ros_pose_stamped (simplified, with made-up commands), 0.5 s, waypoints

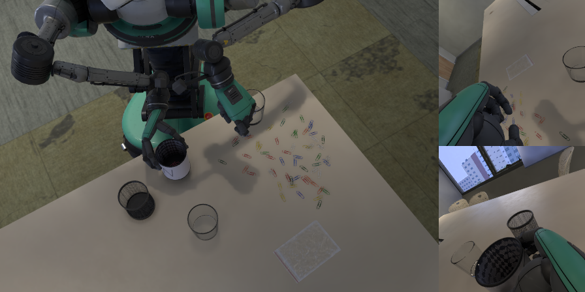R 553 69 100, 70 57 -43, 63 -78 -1, 78, tips 15 0 124, 21 93 126, 4 94 125, -13 90 122, -27 89 109. L 528 249 204, 0 -1 -100, -79 -61 1, 8, tips 17 -30 107, 18 -63 108, 7 -43 74, -10 -40 66, -22 -39 60. Camera 1055 248 1145, -45 -4 -89, 3 100 -6
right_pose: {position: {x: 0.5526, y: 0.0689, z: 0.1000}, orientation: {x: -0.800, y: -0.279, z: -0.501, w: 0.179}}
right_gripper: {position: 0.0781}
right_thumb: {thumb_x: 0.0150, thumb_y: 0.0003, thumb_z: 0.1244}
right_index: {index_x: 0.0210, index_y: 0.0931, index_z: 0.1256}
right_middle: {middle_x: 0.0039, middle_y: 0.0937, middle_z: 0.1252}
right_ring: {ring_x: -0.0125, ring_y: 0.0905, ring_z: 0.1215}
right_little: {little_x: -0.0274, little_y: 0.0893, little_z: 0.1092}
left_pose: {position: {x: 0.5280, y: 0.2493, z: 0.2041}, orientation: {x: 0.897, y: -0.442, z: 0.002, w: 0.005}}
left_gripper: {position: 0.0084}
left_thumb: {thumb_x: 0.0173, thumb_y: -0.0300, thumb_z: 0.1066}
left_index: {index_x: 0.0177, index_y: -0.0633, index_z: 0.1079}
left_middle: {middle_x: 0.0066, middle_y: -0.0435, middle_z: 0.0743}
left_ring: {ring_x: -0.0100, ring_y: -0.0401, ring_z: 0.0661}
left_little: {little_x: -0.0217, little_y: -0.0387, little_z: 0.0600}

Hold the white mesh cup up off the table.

right_pose: {position: {x: 0.5503, y: 0.0589, z: 0.0680}, orientation: {x: -0.801, y: -0.276, z: -0.501, w: 0.178}}
right_gripper: {position: 0.0644}
right_thumb: {thumb_x: 0.0152, thumb_y: 0.0101, thumb_z: 0.1250}
right_index: {index_x: 0.0209, index_y: 0.0895, index_z: 0.1253}
right_middle: {middle_x: 0.0041, middle_y: 0.0916, middle_z: 0.1252}
right_ring: {ring_x: -0.0124, ring_y: 0.0884, ring_z: 0.1216}
right_little: {little_x: -0.0271, little_y: 0.0902, little_z: 0.1086}
left_pose: {position: {x: 0.5078, y: 0.3020, z: 0.2141}, orientation: {x: 0.897, y: -0.442, z: 0.000, w: 0.004}}
left_gripper: {position: 0.0089}
left_thumb: {thumb_x: 0.0175, thumb_y: -0.0299, thumb_z: 0.1066}
left_index: {index_x: 0.0175, index_y: -0.0632, index_z: 0.1078}
left_middle: {middle_x: 0.0066, middle_y: -0.0436, middle_z: 0.0745}
left_ring: {ring_x: -0.0100, ring_y: -0.0401, ring_z: 0.0658}
left_little: {little_x: -0.0214, little_y: -0.0386, little_z: 0.0600}
